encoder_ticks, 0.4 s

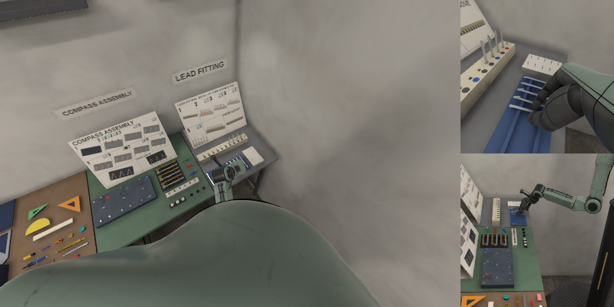R joints -23 -5 104 -26 -69 82, 552 126 835, 26 32 -91, 67 -74 -6, 0, tips 19 42 149, 21 70 150, 8 52 90, -13 49 80. Torso joints 721. Base. Head 14 56. Camera 98 17 1689, 54 14 -83, 25 -97 0
1789,1989,3236,1747,1264,2986,0,19,42,149,21,70,150,8,52,90,-13,49,80,721,0,0,2048,2211,2687

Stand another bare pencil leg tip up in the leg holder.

1786,1988,3221,1743,1277,2997,0,19,43,148,21,70,150,8,52,89,-13,49,80,721,0,0,2048,2211,2687
